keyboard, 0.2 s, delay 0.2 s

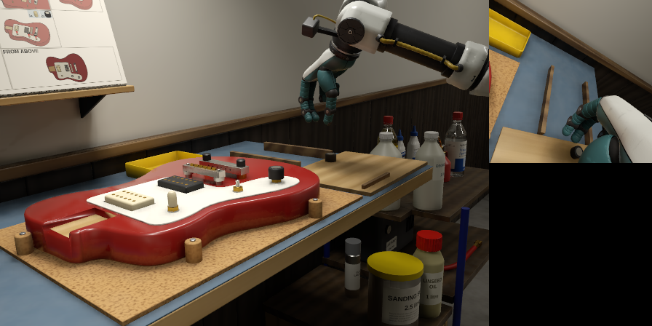R 146 136 922, 0 100 0, -48 0 88, 34, tips 15 22 124, 23 72 125, 6 71 125, -10 40 66, -21 39 60. Base. Camera 258, -1 24 97, 100 4 0

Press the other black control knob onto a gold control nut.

> d10 f8 w20 e2 x1
